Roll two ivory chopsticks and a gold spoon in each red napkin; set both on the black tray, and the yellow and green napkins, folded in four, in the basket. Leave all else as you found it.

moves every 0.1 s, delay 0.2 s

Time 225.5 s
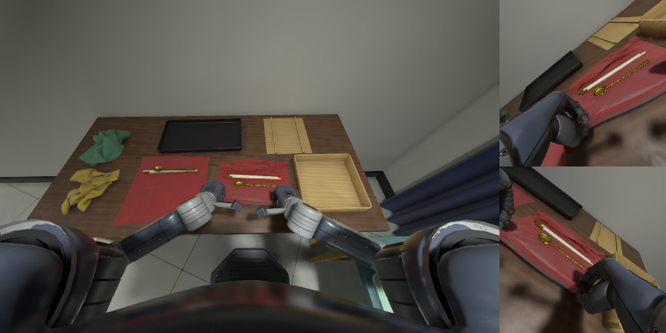C558 R528656308494600501500499600000t516542622i521557624m504557624r487554622l473557610e602616248 L473656312506600501500501400000t516457622i521443624m505442624r488445621l472443609e401617248 E500557

R500492514e489509500 L500492512
R500489519 L500489516
R500487522 L500487519
R500486523 L500486521
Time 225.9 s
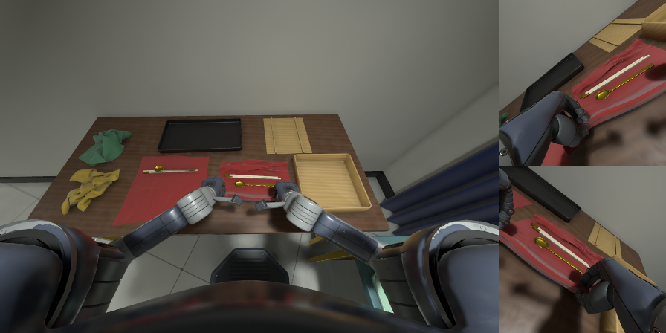C558 R528653313494600501500499600000t516542622i521557624m504557624r487554622l473557610e600618248 L473653317506600501500501400000t516457622i521443624m505442624r488445621l472443609e403618249 E500557

R500486521 L500486520
R500487519 L500488517
R500489516 L500489514
R500490514 L500489513
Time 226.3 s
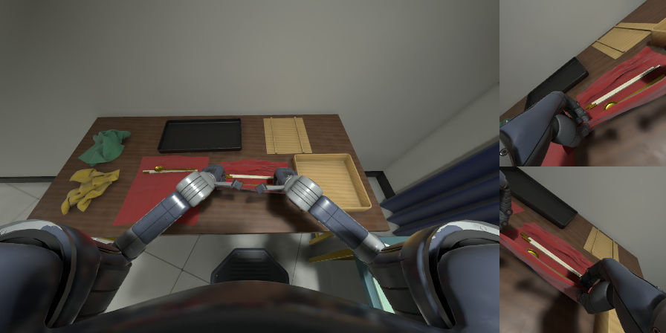C558 R528647322494600501500499600000t516542622i521557624m504557624r487554622l473557610e591623251 L474648325506600501500501400000t516457622i521443624m505442624r488445621l472443609e410623253 E500557

R500489513 L500489513
R500489513 L500489513
R500490513 L500490513
R500490513 L500490513500500500500
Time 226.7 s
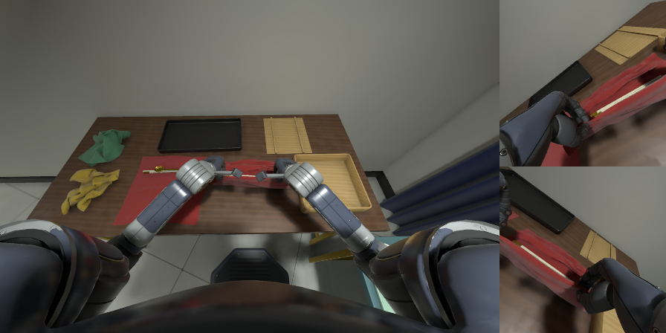C558 R528643329494600501500499600000t516542622i521557624m504557624r487554622l473557610e585626255 L474643332506600501500501400000t516457622i521443624m505442624r488445621l472443609e414624258 E500557

R501490511500500500500 L500490511
R501491510 L500491510
R500492508 L500492508
R500493506 L500493507
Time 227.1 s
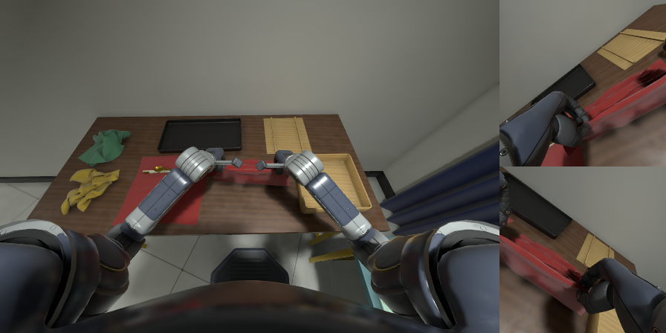C558 R528639334494600501500499600000t516542622i521557624m504557624r487554622l473557610e584625262 L474639337506600501499501400000t516457622i521443624m505442624r488445621l472443609e415623265 E500557

R500495505 L500495505
R500497503500500500500 L500496503500500500500
R500498501
hold
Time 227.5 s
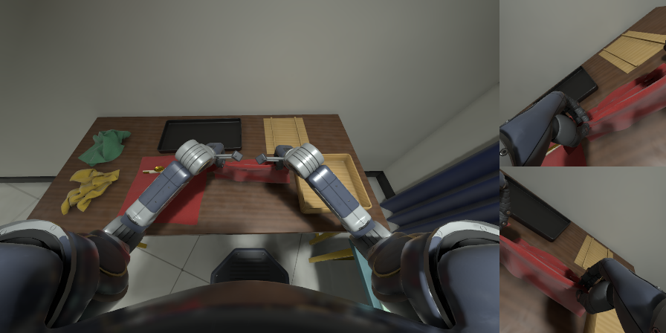C558 R528636338494600501500499600000t516542622i521557624m504557624r487554622l473557610e585623267 L474637340506600501500501400000t516457622i521443624m505442624r488445621l472443609e415621270 E500557

hold
hold
hold
R500499502 L500500502
R500499506 L500500506
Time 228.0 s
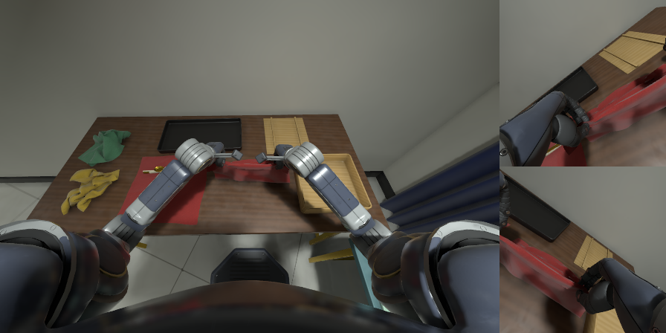C558 R528636338494600501500499600000t516542622i521557624m504557624r487554622l473557610e585623268 L474636341506600501499501400000t516457622i521443624m505442624r488445621l472443609e415621271 E500557

R500500511 L500499512
R500500516 L500499516
R500500519 L500500519
R500500520 L500500521
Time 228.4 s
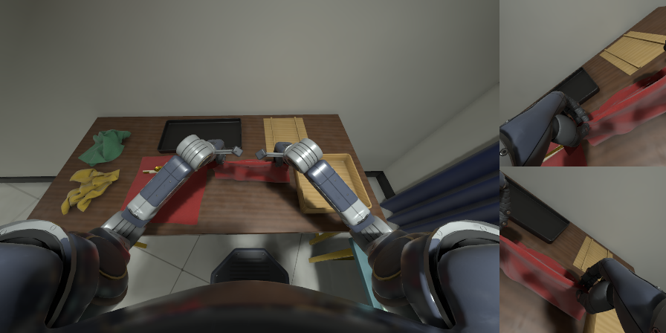C558 R528636342494600500500500600000t516542622i521557624m504557624r487554622l473557610e585622271 L474636345506600501499501400000t516457622i521443624m505442624r488445621l472443609e415620273 E500557

R500499520 L500499520
R501499519 L500500518
R500501517 L500501517
R500504516 L500503516
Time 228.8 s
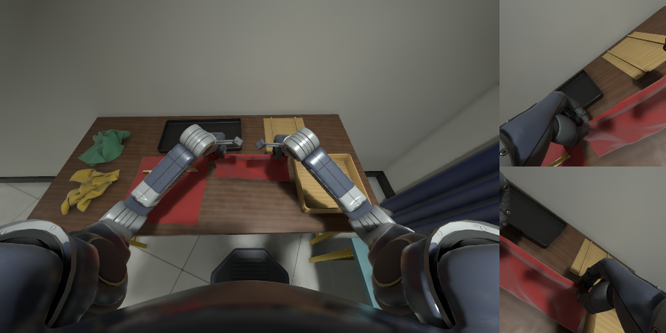C558 R528636350494600500500500600000t516542622i521557624m504557624r487554622l473557610e585619277 L474636352506600500499500400000t516457622i521443624m505442624r488445621l472443609e415617279 E500557

R500506516 L500506516e500493510
R500509516 L500509516
R500511516e500495508 L500511515
R500511514 L500512514
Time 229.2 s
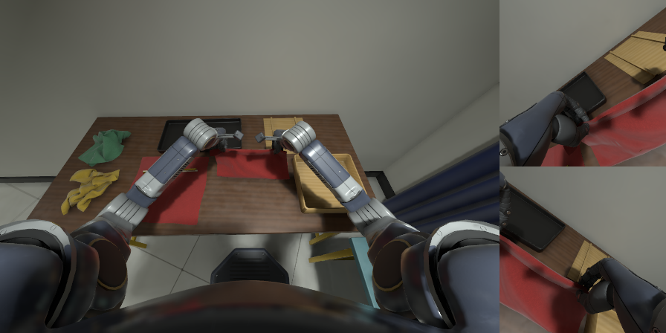C558 R528639359494600500500500600000t516542622i521557624m504557624r487554622l473557610e585617281 L474639361506600500499500400000t516457622i521443624m505442624r488445621l472443609e415614284 E500557

R501511513 L500511514
R501512512 L500511513
R500512511 L500512511
R500512511 L500513510
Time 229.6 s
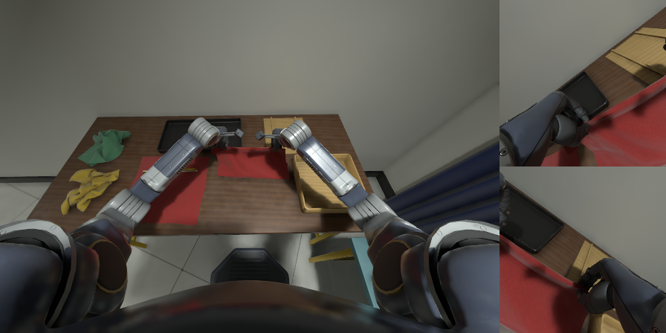C558 R528644365494600500500500600000t516542622i521557624m504557624r487554622l473557610e584615284 L474644368506600500499500400000t516457622i521443624m505442624r488445621l472443609e417613286 E500557

R500513510 L500514510
R500515509 L500514509500500500500
R500514508 L500514508
R500512508 L500512508
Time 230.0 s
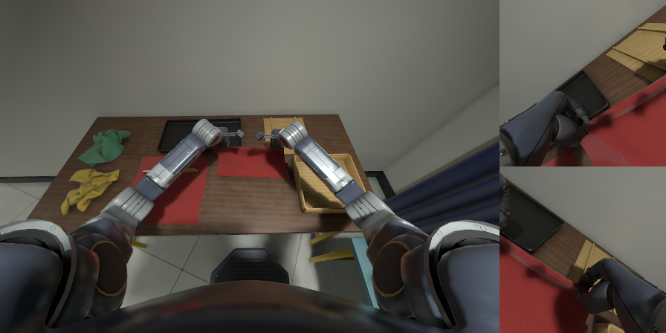C558 R528650370494600500500500600000t516542622i521557624m504557624r487554622l473557610e583615285 L474650373506600500499500400000t516457622i521443624m505442624r488445621l472443609e419613288 E500557

R500509505 L500509505
R500506503 L499505503
L500502501
hold
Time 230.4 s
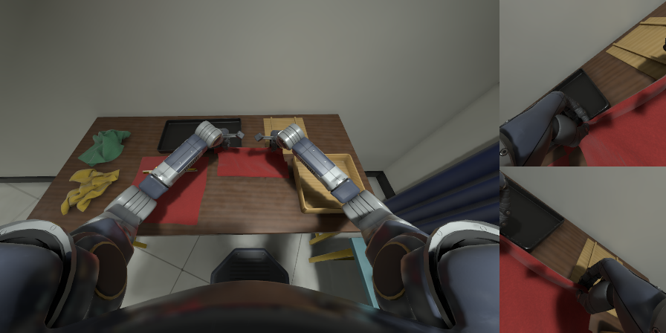C558 R528655373494600500500500600000t516542622i521557624m504557624r487554622l473557610e581615286 L474655376506600500499500400000t516457622i521443624m505442624r488445621l472443609e420613288 E500557

hold
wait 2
R500499501 L500499500
R500497503501500500500 L500498502501500500500
R500496507502500500500 L500496506503500500500
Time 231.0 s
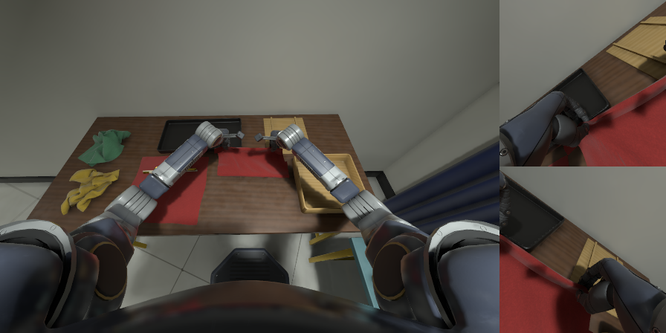C558 R528656374494600501500499600000t516542622i521557624m504557624r487554622l473557610e581615286 L474656377506600500499500400000t516457622i521443624m505442624r488445621l472443609e421613289 E500557

R500495509503500500500 L500495508504500500500
R500494511504500500500 L500494509504500500500
R500494512505500500500e500494507 L500494510504500500500e500494506
R500496512505500500500 L500496510504500500500e500495506
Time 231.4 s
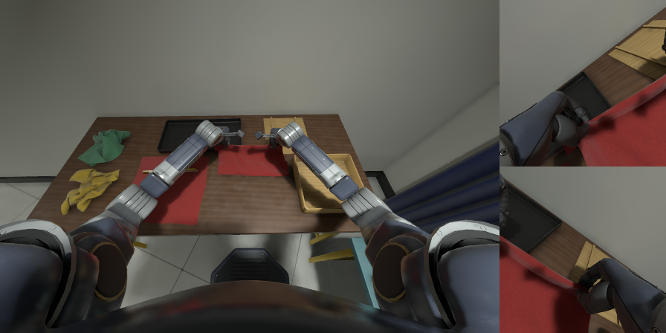C558 R528654378494600504500496600000t516542622i521557624m504557624r487554622l473557610e581614288 L474654380506600504499504400000t516457622i521443624m505442624r488445621l472443609e421613289 E500557

R500497510504500500500 L500497509504500500500e501497504
R500499509504500500500 L500499507504500500500
R500500509505500500500 L500500507505500500500
R500502508505500500500 L500502506505500500500
